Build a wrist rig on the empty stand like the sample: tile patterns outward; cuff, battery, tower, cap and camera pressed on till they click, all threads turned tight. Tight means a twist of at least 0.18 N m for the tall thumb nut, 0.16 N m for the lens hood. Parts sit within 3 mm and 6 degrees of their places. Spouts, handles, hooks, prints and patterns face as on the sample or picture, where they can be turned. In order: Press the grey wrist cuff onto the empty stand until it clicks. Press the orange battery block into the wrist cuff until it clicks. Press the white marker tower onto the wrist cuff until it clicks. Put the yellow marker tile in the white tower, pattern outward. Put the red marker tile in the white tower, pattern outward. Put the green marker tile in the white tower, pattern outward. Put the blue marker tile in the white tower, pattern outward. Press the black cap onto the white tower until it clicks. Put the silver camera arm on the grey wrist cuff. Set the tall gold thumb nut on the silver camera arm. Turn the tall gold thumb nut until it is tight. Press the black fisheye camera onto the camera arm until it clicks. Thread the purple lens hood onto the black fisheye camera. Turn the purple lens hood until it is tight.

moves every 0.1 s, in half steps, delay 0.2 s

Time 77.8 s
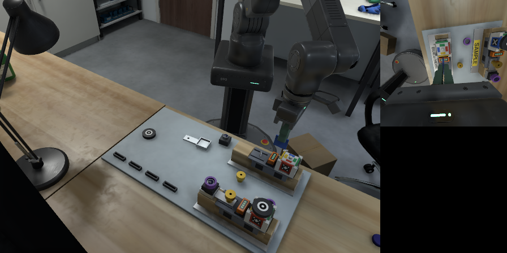C542 R569629381499600500441500419003e574515454

R507508502
R501502502
hold
hold
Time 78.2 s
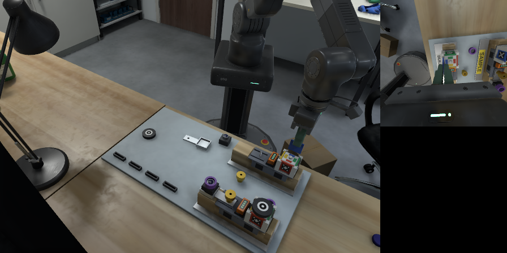C542 R574632380500600500442500418003e576517453

hold
hold
R497498503
R495498504
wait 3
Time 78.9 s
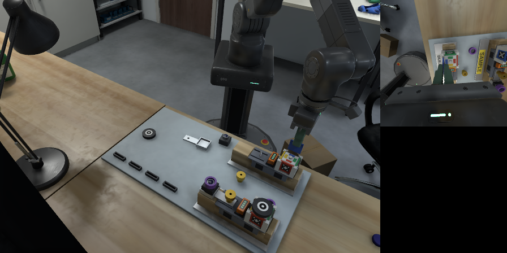C542 R574632380500600500442500418003e576516453

R499504503
R499508503
R498512501
R500510500
R501506502
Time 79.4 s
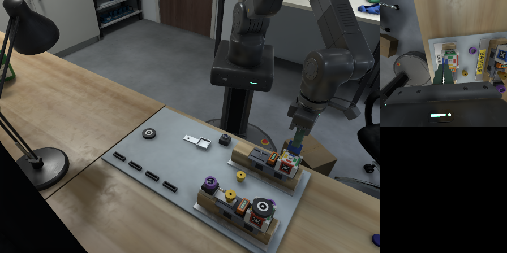C542 R574633380500600500442500418003e576517453

hold
R499500503
R496500501
R496502501
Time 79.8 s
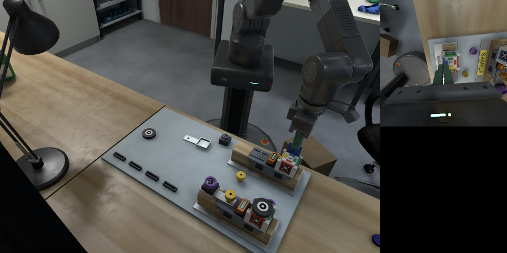C542 R574635380500600500442500418003e576518452

R499504503
hold
hold
hold
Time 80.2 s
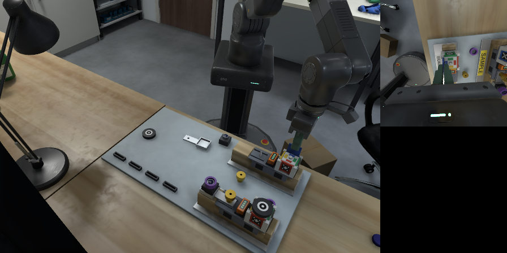C542 R574635380500600500442500418003e576518452

R499506503
R499512503
R499520503
R499524503
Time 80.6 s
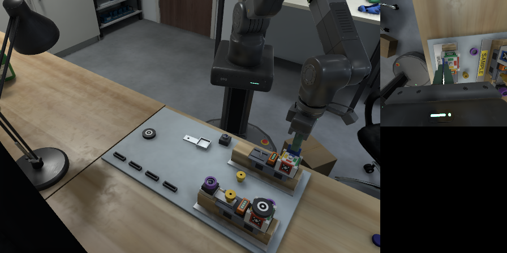C542 R574637380500600500442500418003e576519451

R499520503
R499512503500500500506
hold
hold
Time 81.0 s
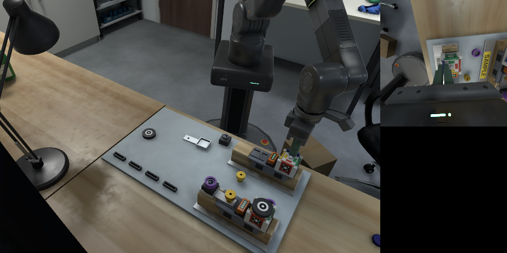C542 R574641380500600500442500418003e577521449

hold
hold
R496490501
R493478505
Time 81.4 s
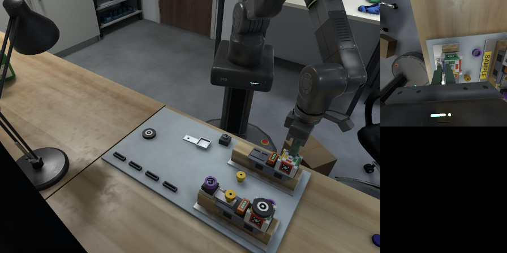C542 R574642380500600500442500418009e577521449

R477472513
R452474521500500500540
R422488532500500500540
R402504542500500500540
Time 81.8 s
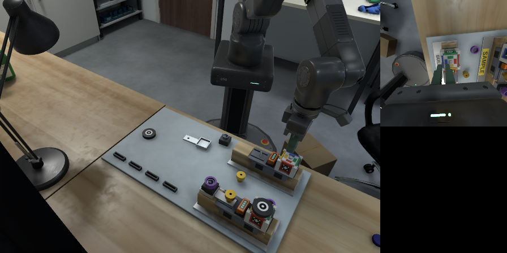C542 R570638382500600500442500418009e575519451

R392514548500500500540
R390516548
R390516548
R390516548
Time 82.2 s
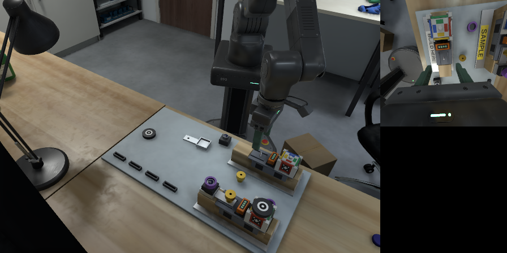C542 R546639391501600500442500418061e562514455

R389516547
R389518547
R390518548
R392518548501500502500
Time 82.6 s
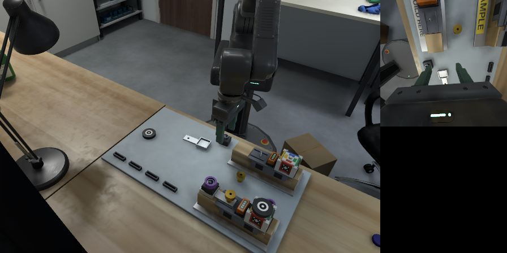C542 R522643401501600500442500418061e549514456

R392516548
R392516548
R392516548
R392518548
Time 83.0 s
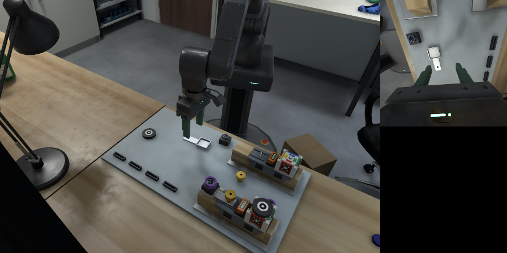C542 R499647411500600500442500418061e535517457

R393520545
R397520544
R417526536
R442530527
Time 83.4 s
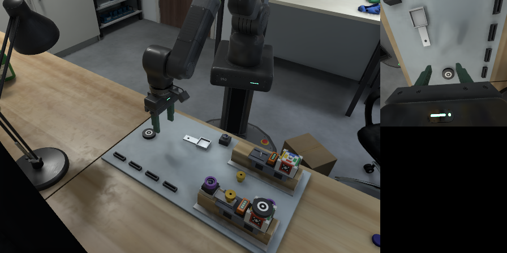C542 R475652421500600500442500418061e520521459

R471528515
R491522505
R500510500
hold
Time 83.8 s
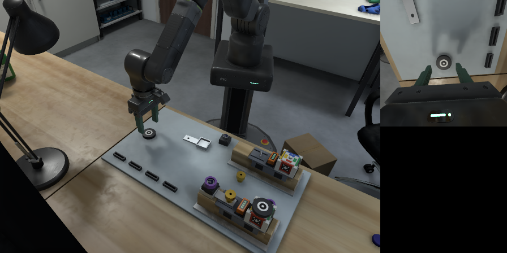C542 R467658425500600500443500418061e513526459

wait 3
R504498501
hold
R504498501
hold
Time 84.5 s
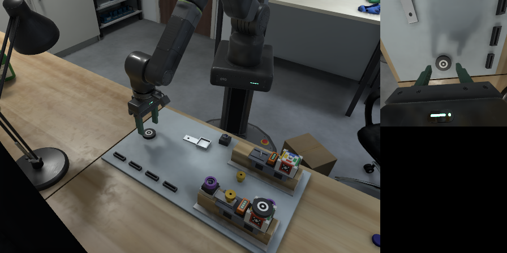C542 R467658425500600500442500418061e513526458

hold
hold
R501506502
R501516502
R499526503
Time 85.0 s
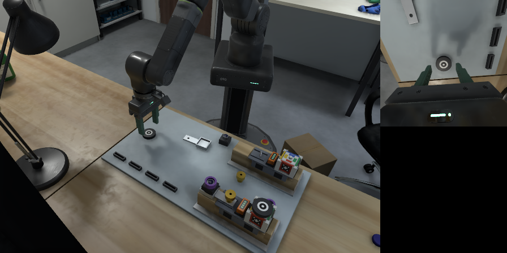C542 R467659425500600500442500418061e513527458

R499532503
R501526502
R503516501
R503506501
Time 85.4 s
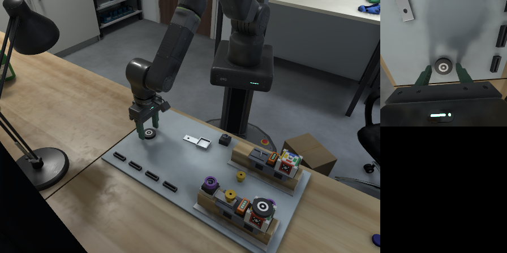C542 R467665425500600500442500418061e511530456

hold
hold
R501498502500498500460
R501498502500498500460
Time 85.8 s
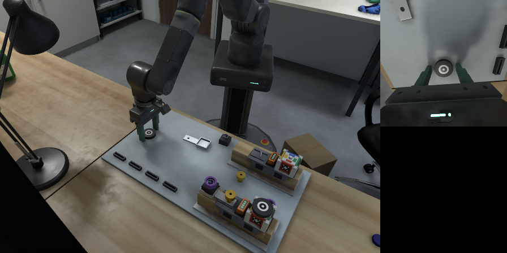C542 R467666425500600500442500418061e510531455

R503498501500500500460
hold
hold
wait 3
R501498502500500500460
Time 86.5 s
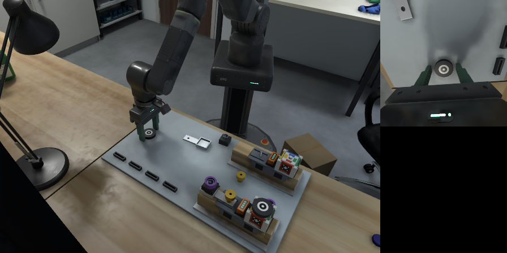C542 R467666425500600500443500418061e510531455

R501498502500500500490
R503498501500500500490
R502498499500500500490
hold
hold
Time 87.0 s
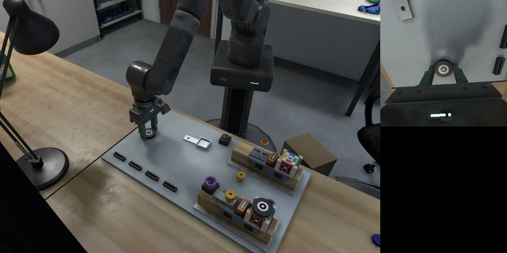C542 R467666425500600500443500418046e510531455

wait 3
R503488501
R503472501
R504452501
R510438498
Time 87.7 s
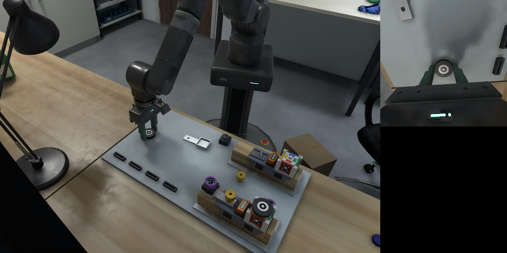C542 R467665425500600500443501418046e511531455

R532440488
R557450475
R584462461
R604472452
